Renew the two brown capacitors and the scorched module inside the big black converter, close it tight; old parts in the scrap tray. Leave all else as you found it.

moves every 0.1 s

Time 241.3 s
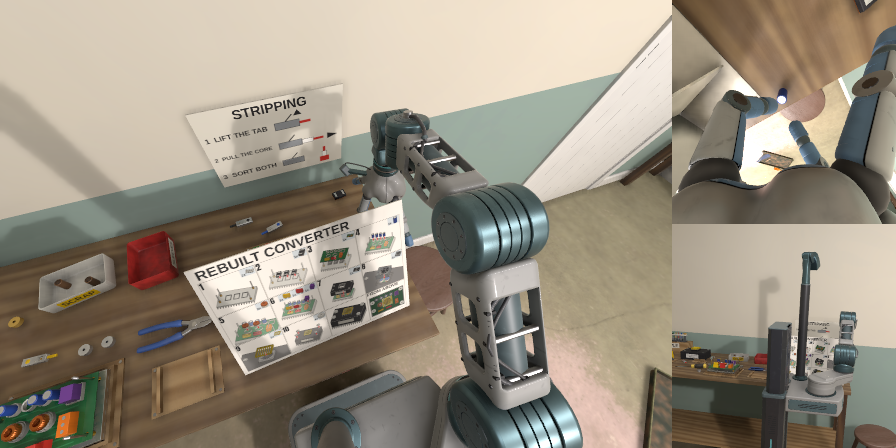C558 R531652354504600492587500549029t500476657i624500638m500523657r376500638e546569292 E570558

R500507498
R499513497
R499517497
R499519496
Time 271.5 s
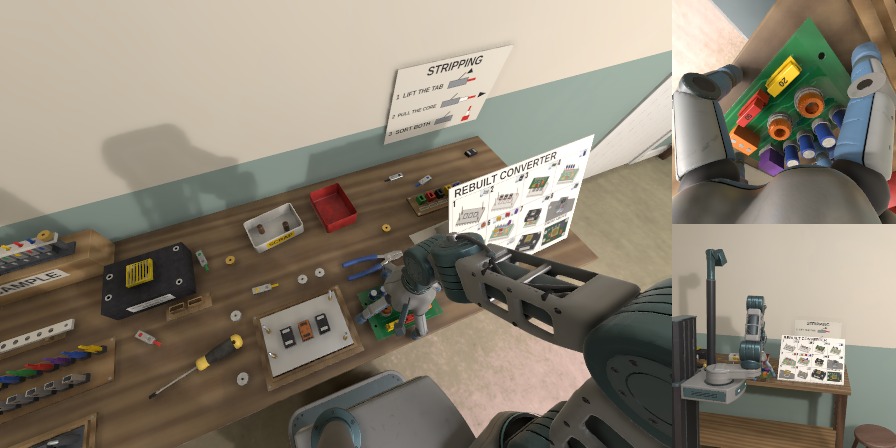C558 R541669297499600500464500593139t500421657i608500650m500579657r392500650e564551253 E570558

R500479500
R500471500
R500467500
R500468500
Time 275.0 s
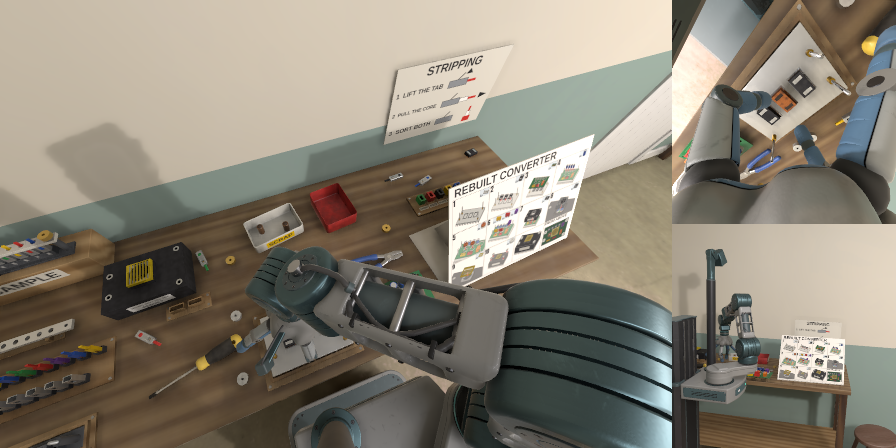C558 R483649280500600500464500593052t500465657i624500638m500535657r376500638e540549252 E570558

R500513501
R500517501
R500519500
R500519500
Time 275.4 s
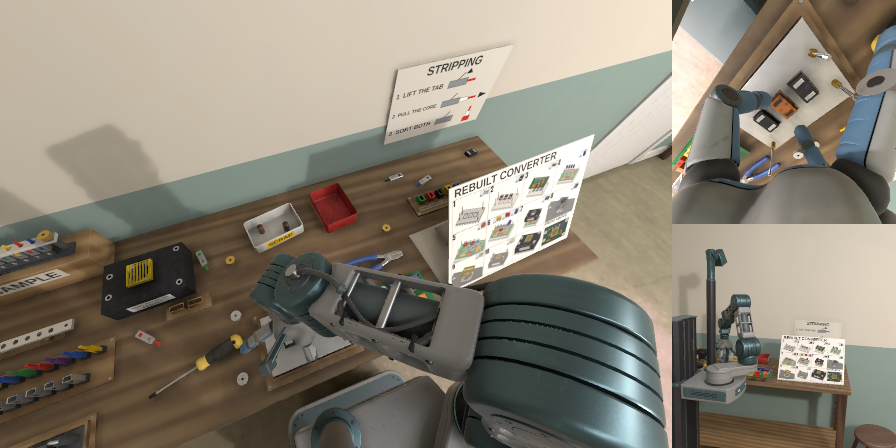C558 R483656280500600500464500593052t500465657i624500638m500535657r376500638e537551253 E570558

R500516500
R500512500
R500508500
R500505499
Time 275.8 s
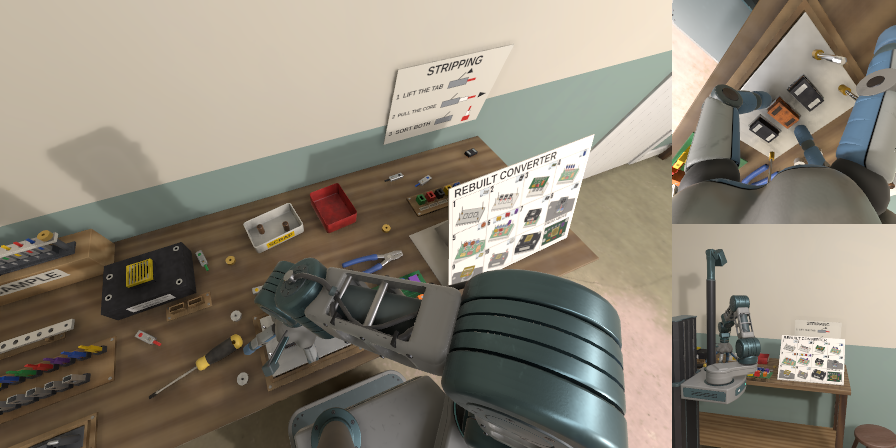C558 R483661280500600500464500593052t500465657i624500638m500535657r376500638e534552255 E570558

hold
hold
R501500500
hold
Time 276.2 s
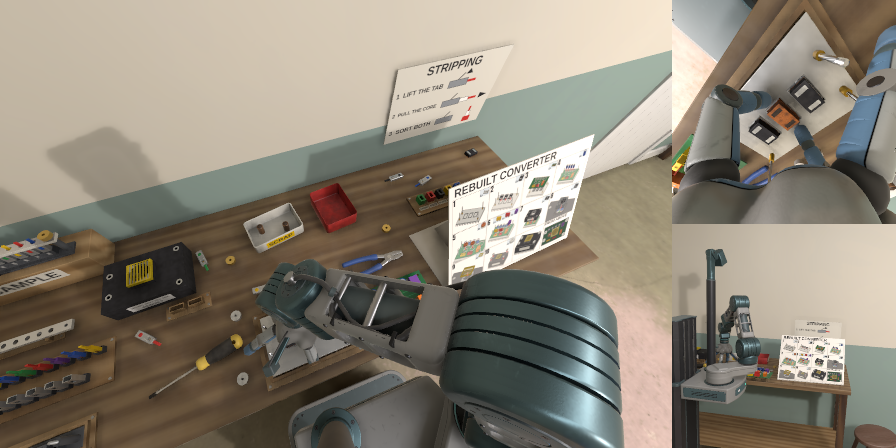C558 R483662280500600500464500593052t500465657i624500638m500535657r376500638e534552255 E570558

hold
Rt500505500m500495500
hold
Rt500505500m500495500
Rt500505500m500495500
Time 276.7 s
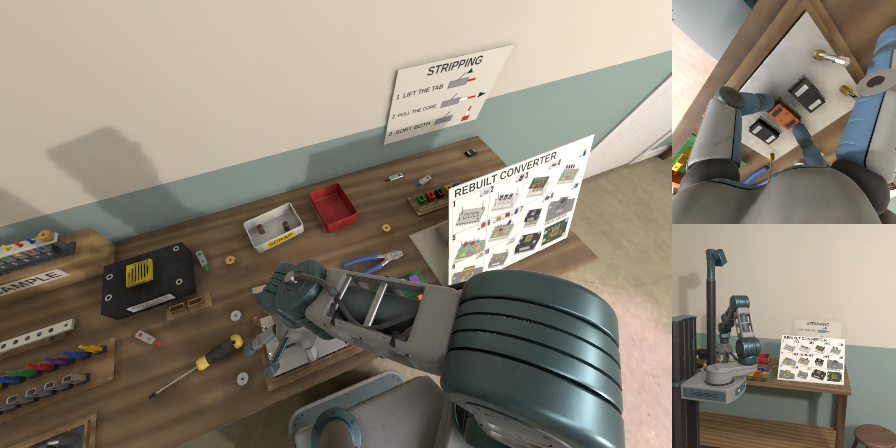C558 R483662280500600500464500593044t500469657i624500638m500531657r376500638e534552255 E570558

Rt500501499m500498499
Rt500505498i497500503m500492497r503500503
Rt500508497i493500506m500487495r505500505
Rt500510497m500485494r507500506
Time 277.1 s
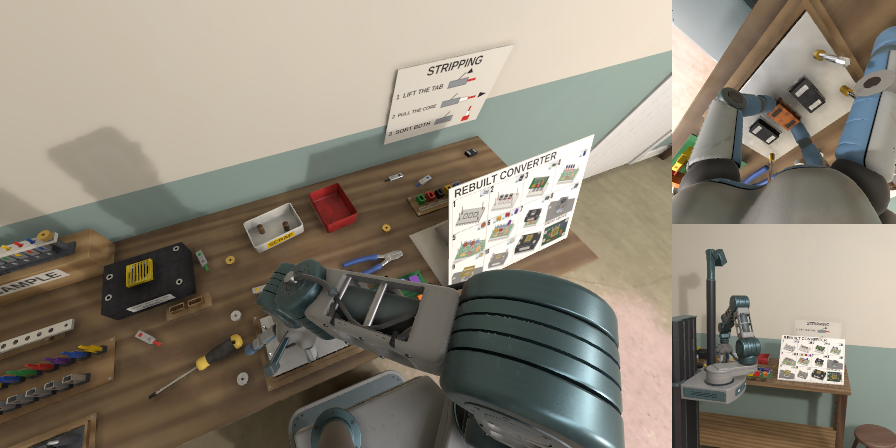C558 R483662280500600500464500593037t500472656i623500639m500528657r377500639e534552255 E570558

Ri493500506r507500505
Ri493500505r507500505
Ri493500505r507500505
Ri493500505r507500505
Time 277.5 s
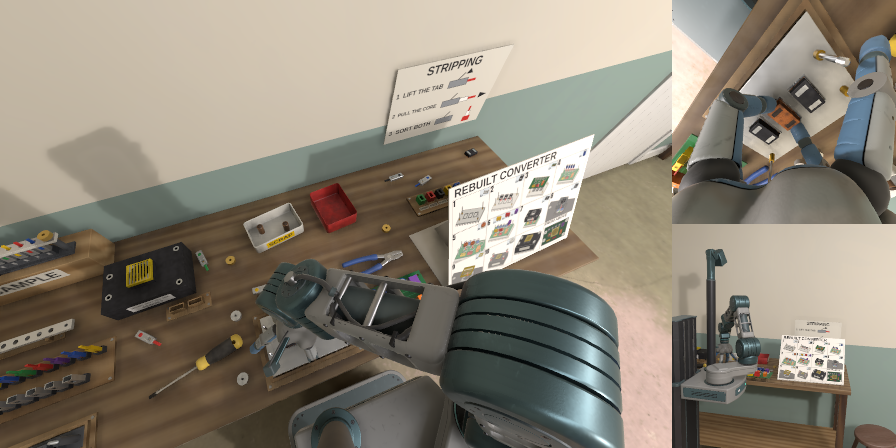C558 R483662280500600500464500593035t500473657i613500647m500527656r386500646e534552255 E570558

Ri493500505r507500505
Rt500508497i502500498r497500497
Ri503500497r494500496
Ri504500497
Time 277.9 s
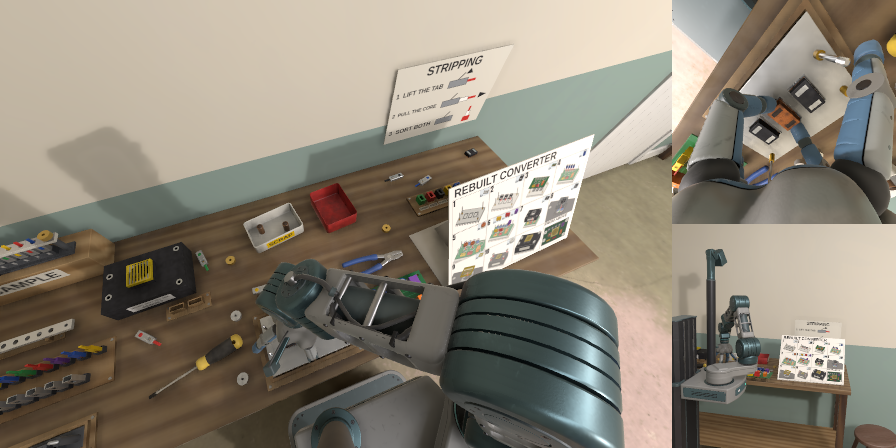C558 R483662280500600500464500593035t500473657i611500648m500527656r388500647e534552255 E570558

Ri506500496r494500496
Ri506500496r496500497
Ri505500496
Rr498500498
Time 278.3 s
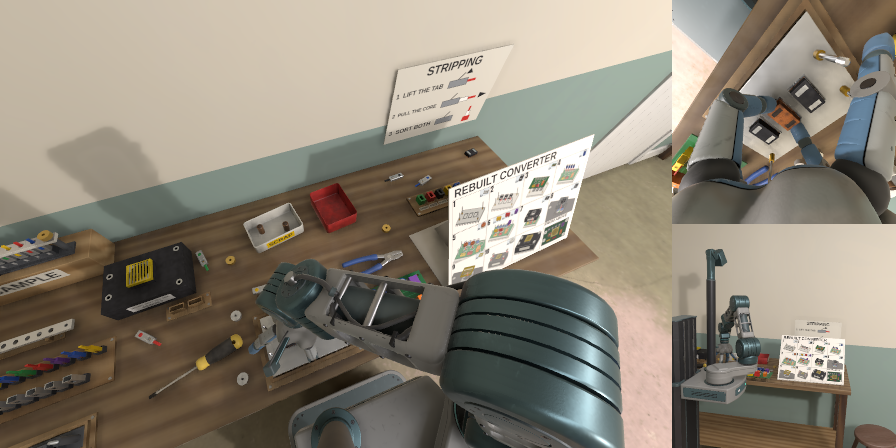C558 R483662280500600500464500593035t500473657i617500644m500527656r382500644e534552255 E570558

hold
hold
hold
R500498500
R500496500
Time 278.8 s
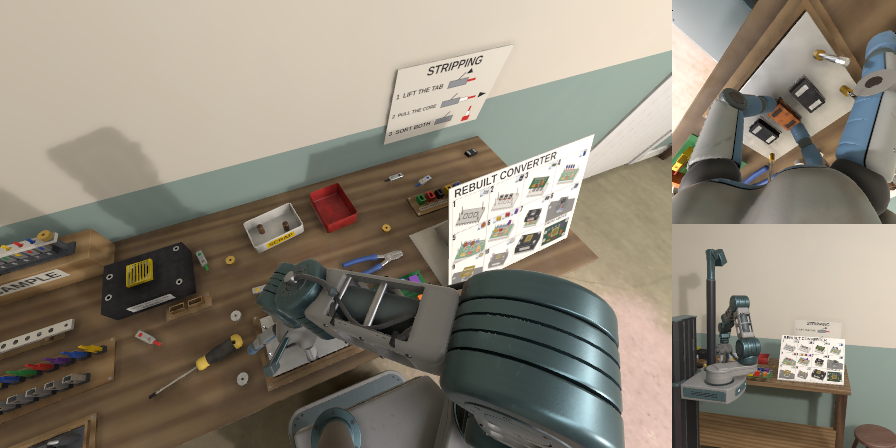C558 R483662280500600500464500593035t500473657i618500643m500527656r381500642e534552255 E570558

R500493500
R500488500
R500481500
R500476500
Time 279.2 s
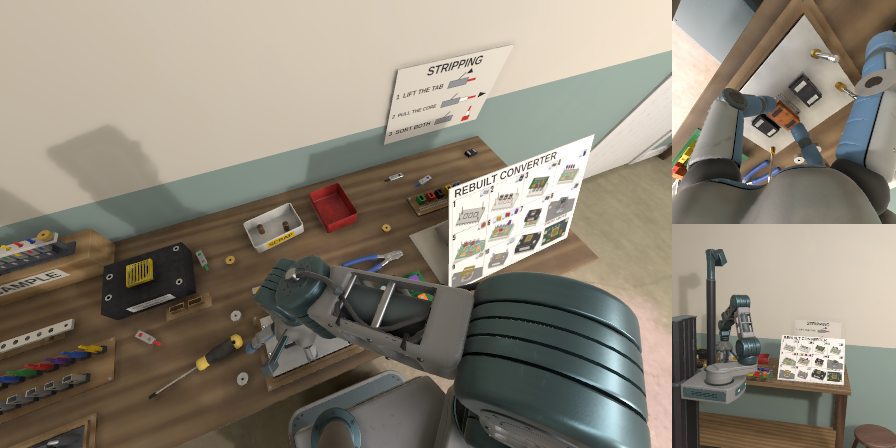C558 R483657280500600500464500593035t500473657i618500643m500527656r381500642e537551254 E570558

R500473500
R500474500
R500480500
R500487500
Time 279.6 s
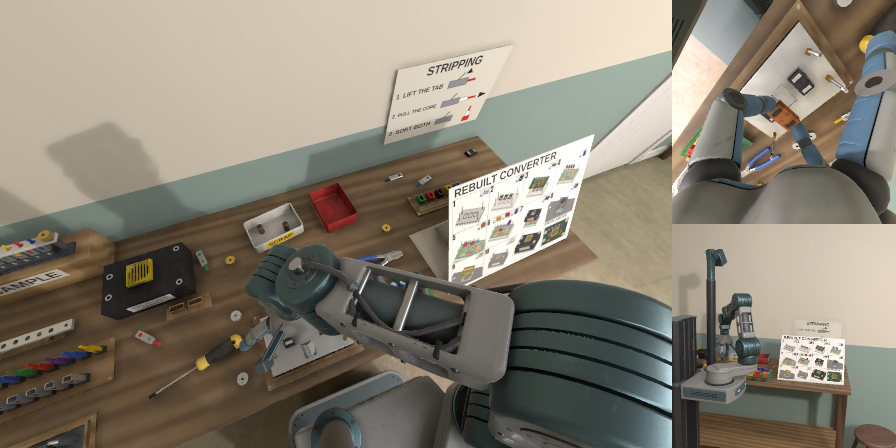C558 R483647280500600500464500593035t500473657i618500643m500527656r381500642e541549252 E570558

R500493500
hold
hold
hold
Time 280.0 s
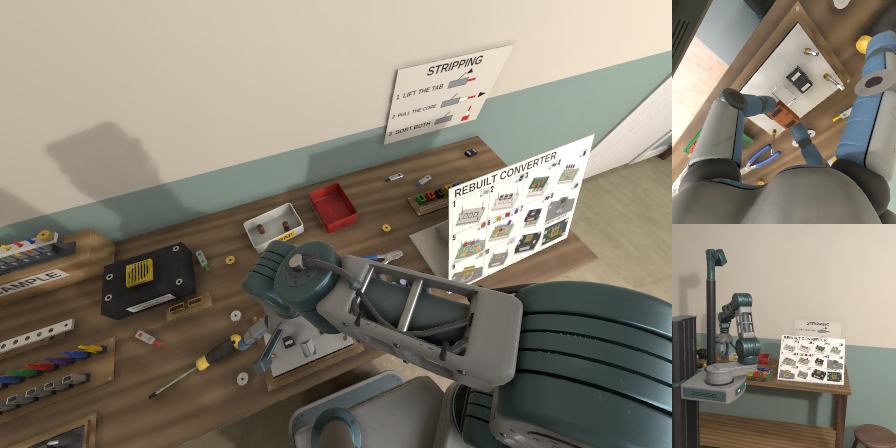C558 R483645280500600500464500593035t500473657i618500643m500527656r381500642e542549251 E570558

R498495505500503500500
R496489511500506500500
R492482523500510500500
R488478533500513500500
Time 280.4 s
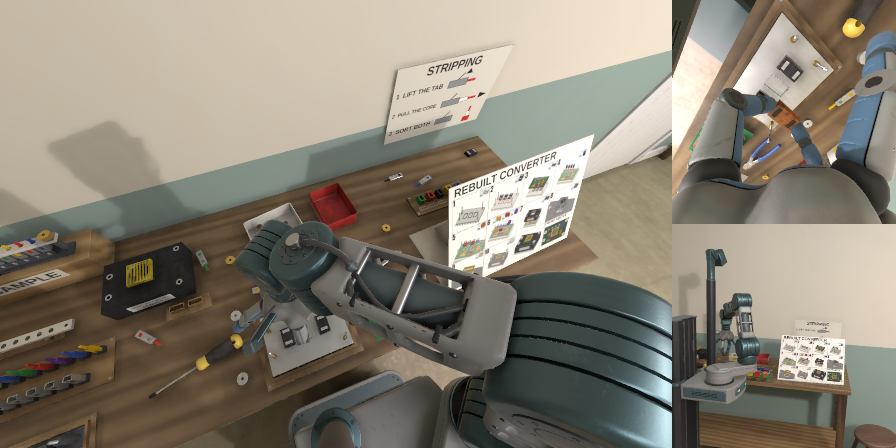C558 R481641285500600500471500596035t500473657i618500643m500527656r381500642e540549253 E570558

R485479544500518500500
R482484550500521500500
R480492555500523500500
R480500557501523500500
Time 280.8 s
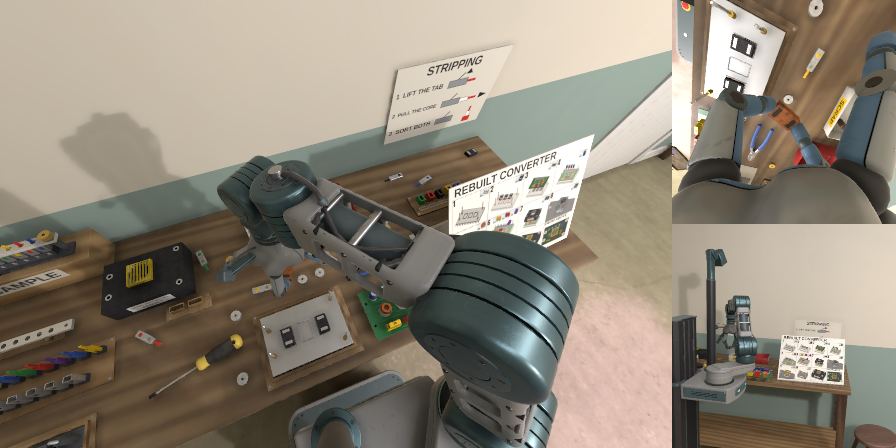C558 R473634308500600499504501600035t500473657i618500643m500527656r381500642e531553263 E570558

R481509555501523500500
R482517552501521500500
R483525547501518500500
R483529543501515500500
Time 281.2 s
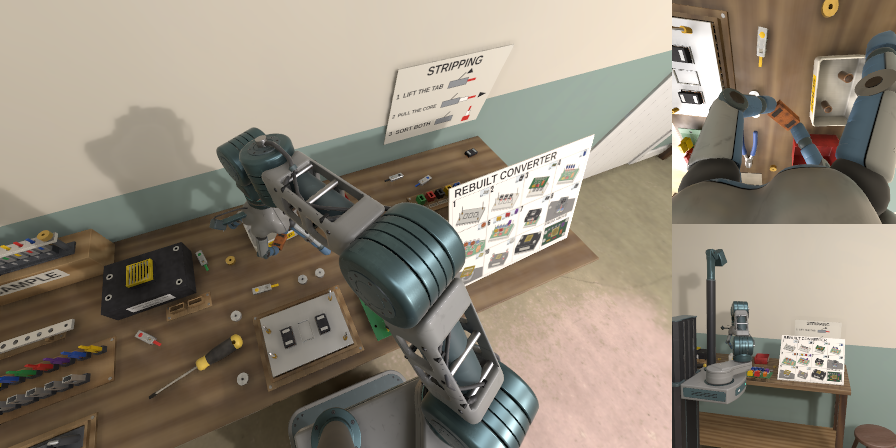C558 R466642329501600499532501595035t500473657i618500643m500527656r381500642e517563277 E570558

R482525539502511501500
R481517536502507501500
R481508533
R482503529
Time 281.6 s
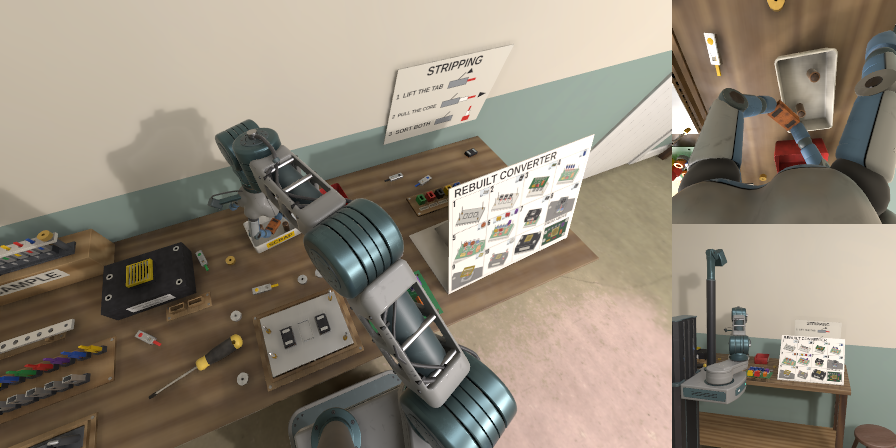C558 R459648344500600499541501591035t500473657i618500643m500527656r381500642e506575288 E570558

R486501521501500500500
R491500513
R495500506
hold
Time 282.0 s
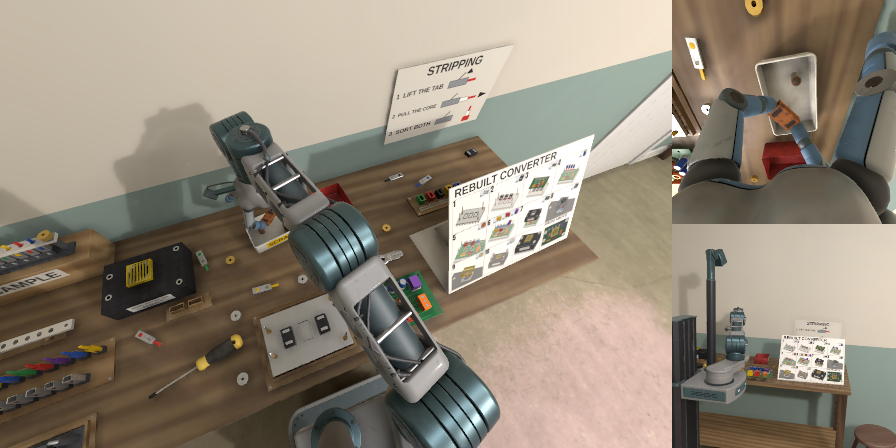C558 R455648349500600500541500591035t500473657i618500643m500527656r381500642e500582292 E570558

hold
hold
hold
R499502501
R498506503
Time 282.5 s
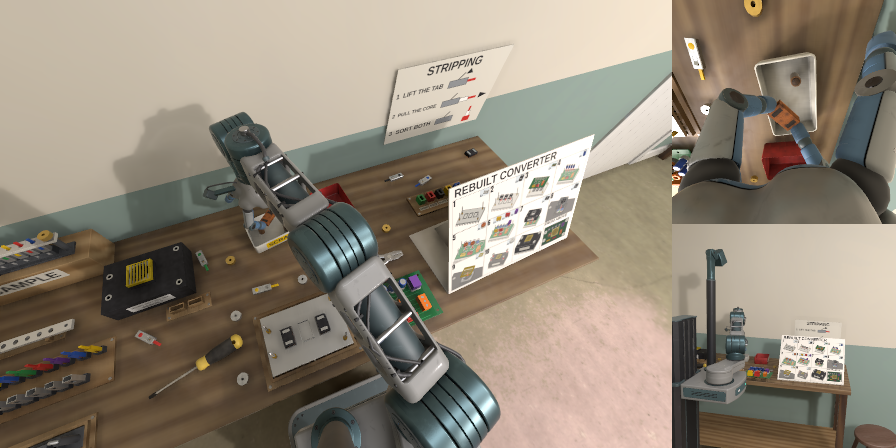C558 R455648349500600500541500591035t500473657i618500643m500527656r381500642e500582292 E570558

R497512504
R498518505
R498524505
R498528503
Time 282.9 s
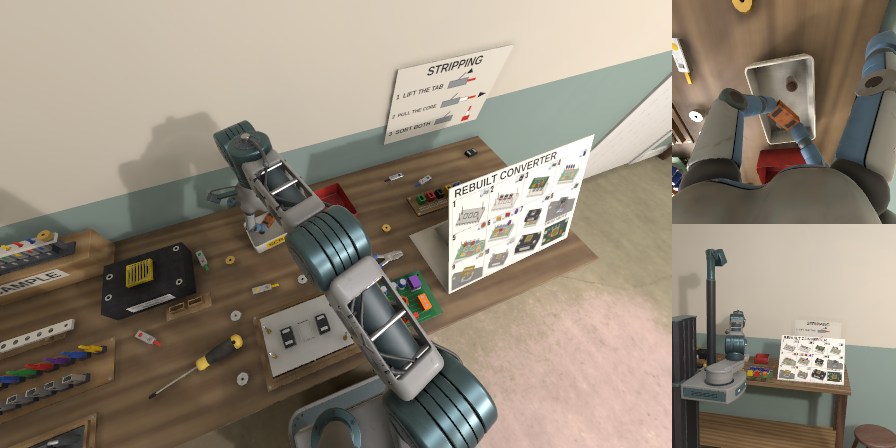C558 R454655351500600500541500591035t500473657i618500643m500527656r381500642e498586293 E570558

R498527501
R499524500
R500519500
R500514500e502509502
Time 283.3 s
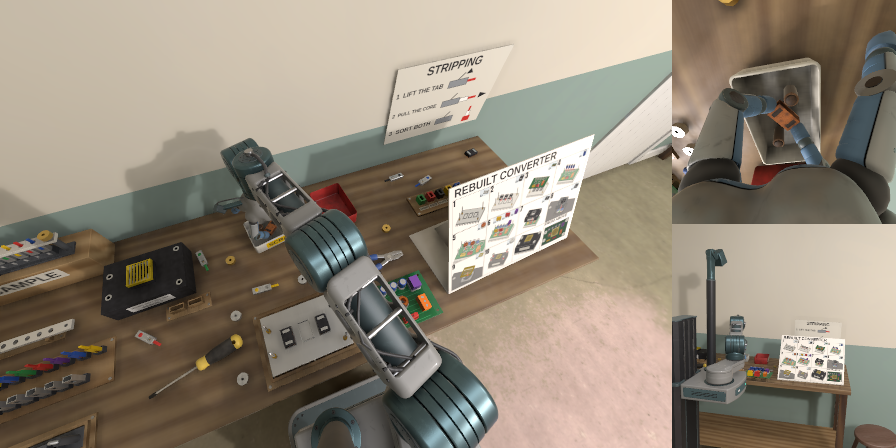C558 R454666351500600500541500591035t500473657i618500643m500527656r381500642e497590294 E570558

R501509500e503506501
R501505500
hold
hold
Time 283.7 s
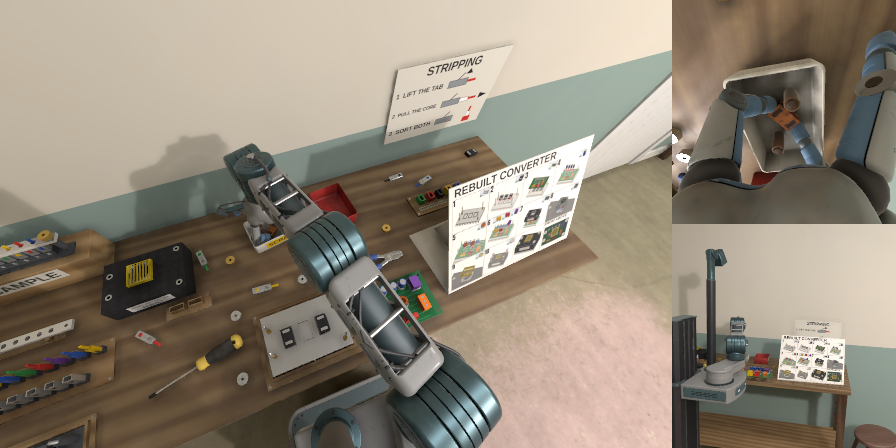C558 R454668351500600500541500591035t500473657i618500643m500527656r381500642e498592295 E570558

hold
Rt500506498i504500497m500490496r496500497
R500498500t500502499i501500499m500496499r499500499
R500495500t500499500i499500501m500501500r501500501
R500492500t500497500m500503500
